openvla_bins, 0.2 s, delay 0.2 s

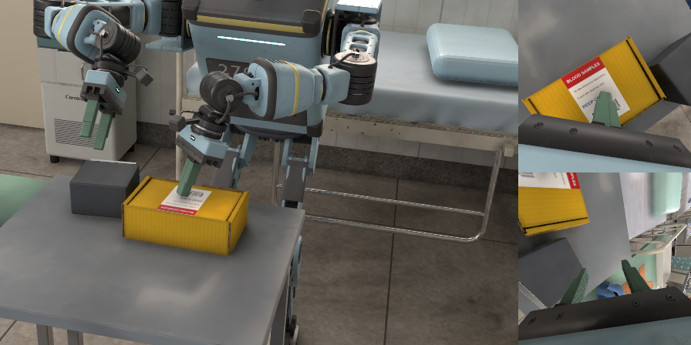R -328 -69 1447, -19 94 -27, -14 -30 -94, 60. L -149 34 1454, -37 91 21, -54 -39 75, 0. Base. Camera 762, 5 -90 -44

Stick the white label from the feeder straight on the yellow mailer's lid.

128 128 128 128 128 128 139 129 130 136 128 128 128 0 128 128 128
